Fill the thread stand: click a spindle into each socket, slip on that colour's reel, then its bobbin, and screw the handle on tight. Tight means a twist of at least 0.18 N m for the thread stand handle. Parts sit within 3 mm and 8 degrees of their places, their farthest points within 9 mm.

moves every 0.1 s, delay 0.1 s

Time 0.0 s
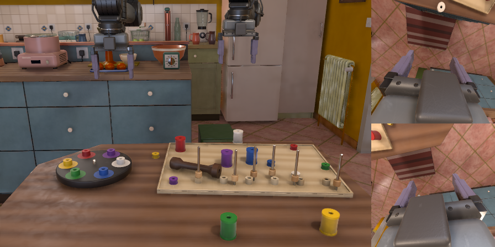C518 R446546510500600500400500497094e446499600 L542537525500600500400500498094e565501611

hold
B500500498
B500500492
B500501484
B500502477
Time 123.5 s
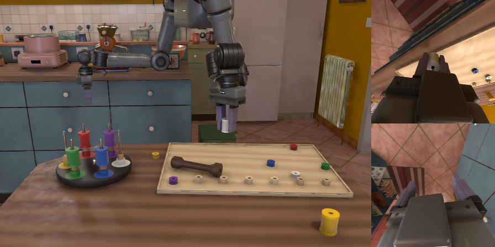C518 R380603660500600500472500596094e468556682 L529581488500600496574497433028e547557573

L466489477494513500500
L463489477495513501500
L461489477495513501500
L460489476496514500500
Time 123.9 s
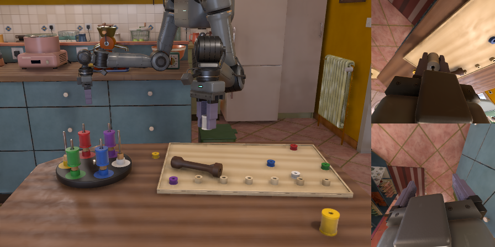C518 R381603660500600500472500596094e468556682 L511575477498599487557490418028e541558560

L459488475496515500500
L457487474497515500500
L456487474499516500500
L456486474500516500500
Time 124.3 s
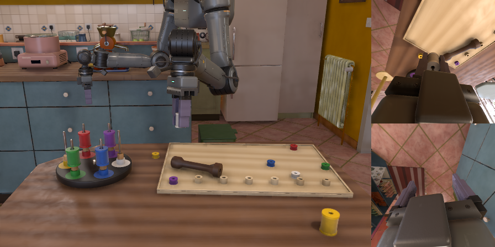C518 R381603660500600500472500596094e468556682 L494571467496599484539486409028e534557550

L456486474500516499500
L457488476501515499500
L459489477502514498500
L466491481503512498500
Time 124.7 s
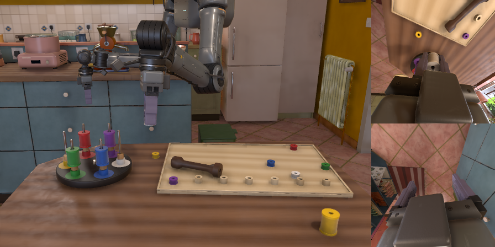C518 R381603660500600500472500596094e468556682 L475565456494599487516488402028e520552535

L474494485505508498500e466486485
L478498488505505497500e468486488
L479502491505504497500e477487488
L482504491506502497500
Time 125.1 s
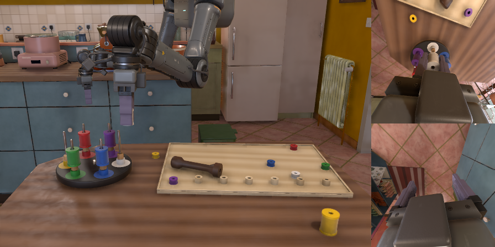C518 R381603660500600500472500596094e468556682 L463563450497600494504494400028e506545526

L489504493505501498500
L496502497
hold
hold
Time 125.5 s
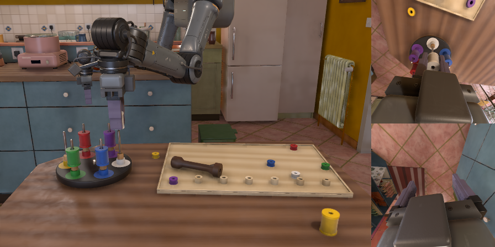C518 R381603660500600500472500596094e468556682 L459564448500600500502500400028e500541522

hold
hold
L500503500
L500508501
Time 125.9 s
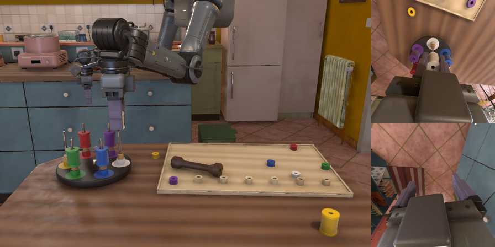C518 R381603660500600500472500596094e468556682 L459565448500600500502500400028e501541522

L500512500
L500516500
L499523500
L500529500
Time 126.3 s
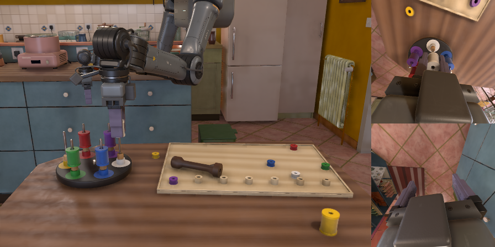C518 R381603660500600500472500596094e468556682 L459571448500600500502500400028e501542523

L500526500
L500519500
L500510500
L500503500
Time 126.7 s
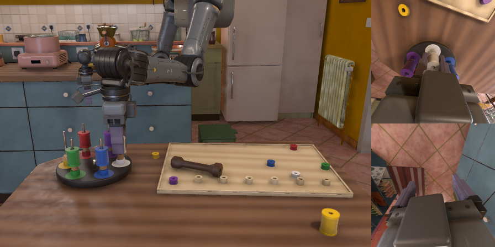C518 R381603660500600500472500596094e468556682 L459581448500600500502500400028e502544525

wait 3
L500500500500500500516
hold
L500499500
hold
hold
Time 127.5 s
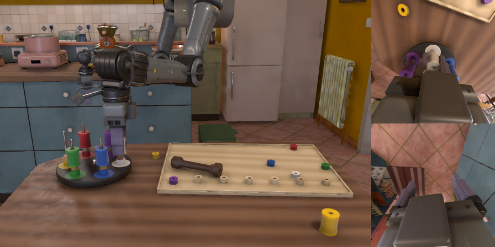C518 R381603660500600500472500596094e468556682 L459581448500600500502500400038e502544526

hold
hold
hold
L500489500
L500476499499500501500
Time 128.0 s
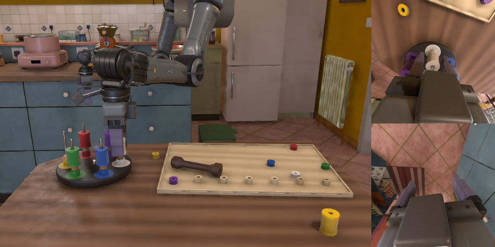C518 R381603660500600500472500596094e468556682 L459579448500600500502500400044e502544525

L500462497494500503500
L502456495490501505500
L517464488490503503500
L532476480491505499500
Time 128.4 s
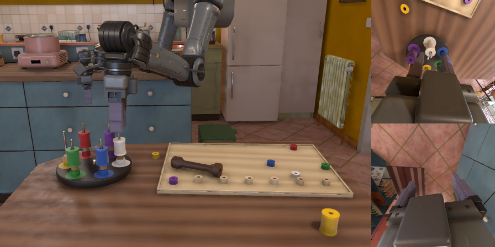C518 R381603660500600500472500596094e468556682 L460564446494599489501489401044e503544525

L538489478494507495500
L537499480497509493500
L533504482498510492500
L531505483499510493500
